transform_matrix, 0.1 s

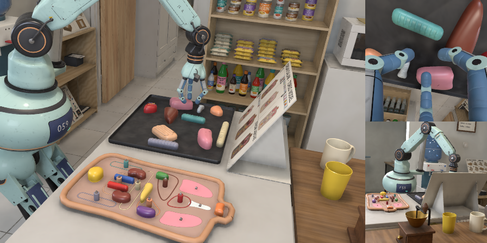R 443 274 80, -1 -1 -100, -98 19 1, 40, tips 0 -28 146, 24 14 147, -24 14 146. Base. Camera 677 -970 582, -18 88 -43, 97 24 8
matrix: -0.191 -0.981 -0.012 0.443 -0.981 0.191 -0.014 0.274 0.016 0.009 -1.000 0.080; gripper: 0.040; thumb: 0.000 -0.028 0.146; index: 0.024 0.014 0.147; middle: -0.024 0.014 0.146
base: 0.000 0.000 0.000

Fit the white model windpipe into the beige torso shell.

matrix: -0.061 -0.998 -0.010 0.459 -0.998 0.061 -0.003 0.327 0.004 0.010 -1.000 0.072; gripper: 0.041; thumb: 0.000 -0.028 0.147; index: 0.024 0.014 0.146; middle: -0.025 0.014 0.146
